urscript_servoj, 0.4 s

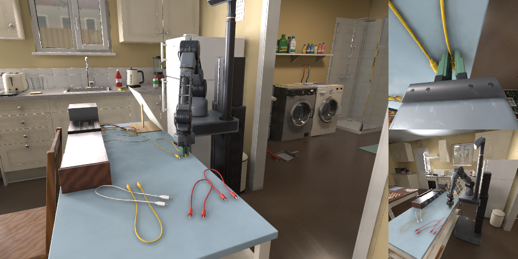R joints -57 40 121 0 19 -41, 261 313 12, 0 0 -100, -99 -14 0, 11. Torso joints 527. Base. Camera 659 1391 472, -37 -89 -28, -92 38 1
servoj([-1.0006, 0.7027, 2.1112, -0.0038, 0.3260, -0.7102])
rq_move(226)
set_torso([0.527])
set_base([0.000, 0.000, 0.0000])

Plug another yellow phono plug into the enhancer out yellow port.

servoj([-0.9879, 0.5770, 2.1415, -0.0057, 0.4199, -0.7045])
rq_move(254)
set_base([0.000, 0.000, -0.0002])
